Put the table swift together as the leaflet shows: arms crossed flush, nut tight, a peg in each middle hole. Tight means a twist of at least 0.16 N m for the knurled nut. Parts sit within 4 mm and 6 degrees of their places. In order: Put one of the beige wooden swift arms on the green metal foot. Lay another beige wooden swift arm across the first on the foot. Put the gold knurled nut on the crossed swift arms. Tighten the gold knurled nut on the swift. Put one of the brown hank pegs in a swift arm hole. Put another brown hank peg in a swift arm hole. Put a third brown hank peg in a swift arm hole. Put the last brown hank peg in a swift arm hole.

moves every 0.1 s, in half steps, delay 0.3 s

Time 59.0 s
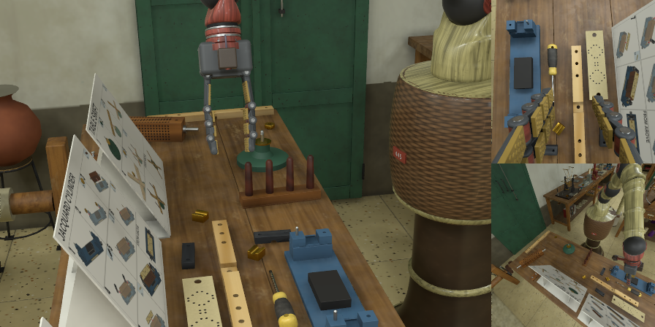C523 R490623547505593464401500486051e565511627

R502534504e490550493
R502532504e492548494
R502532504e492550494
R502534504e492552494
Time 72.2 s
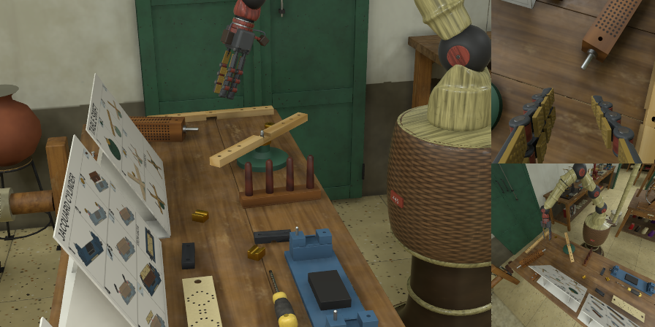C523 R479656748467593483456501590049e573529716

R458532593502524501500
R460546577502522501500
R467548552502516501500
R478542529503512502500
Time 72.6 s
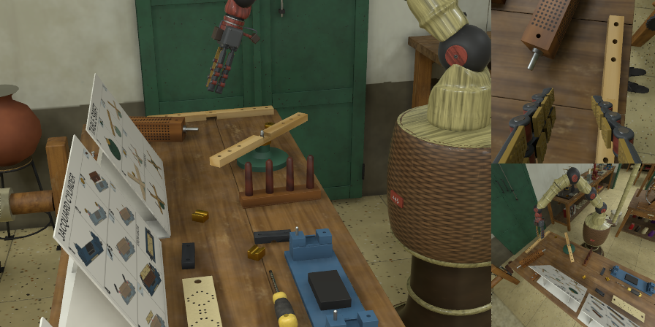C523 R471660770465593489473501596049e566540726

R488522511
R497508501502502501500
hold
hold
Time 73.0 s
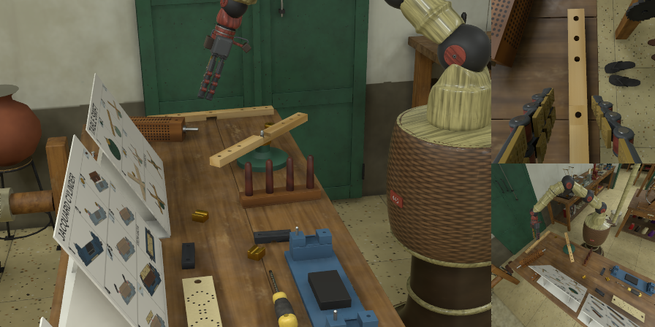C523 R465670780464593493483501599049e561548731

hold
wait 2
R503494495
hold
hold
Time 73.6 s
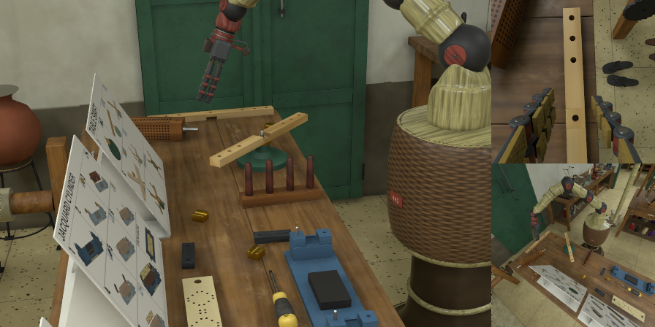C523 R465671781464593493483501599049e561549731

R503496499
hold
hold
R498504499
R491516499
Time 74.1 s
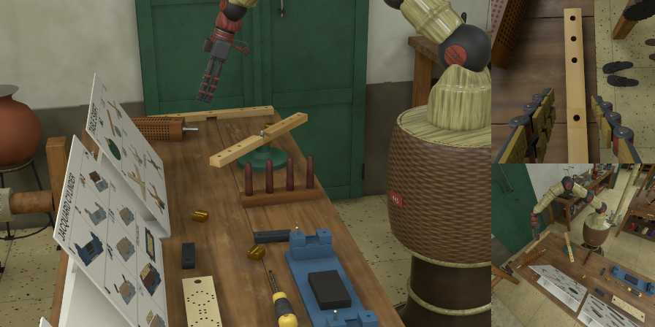C523 R465670780464593493483501599049e561548731

R484534499502500501500
R478546500
R481550496
R483542496
